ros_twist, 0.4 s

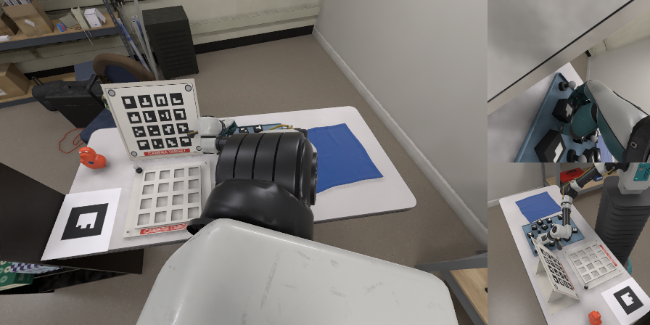R 218 -625 29, -40 -10 -91, 25 -97 0, 30, tips 15 16 124, 15 77 125, 6 44 75, -10 40 66, -22 39 60. Base. Head -75 57. Camera 11 -74 724, 14 -52 -84, -97 -26 1

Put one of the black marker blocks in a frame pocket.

twist: {linear: {x: 0.001, y: -0.003, z: -0.001}, angular: {x: 0.00, y: 0.00, z: 0.00}}
gripper: {position: 0.025}
thumb: {thumb_x: -0.001, thumb_y: 0.015, thumb_z: 0.001}
index: {index_x: 0.000, index_y: -0.013, index_z: 0.000}
middle: {middle_x: 0.000, middle_y: 0.000, middle_z: 0.000}
ring: {ring_x: 0.000, ring_y: 0.000, ring_z: 0.000}
little: {little_x: 0.000, little_y: 0.000, little_z: 0.000}
cmd_vel: {linear: {x: 0.000, y: 0.000}, angular: {z: 0.000}}
head: {pan: 0.00, tilt: 0.00}
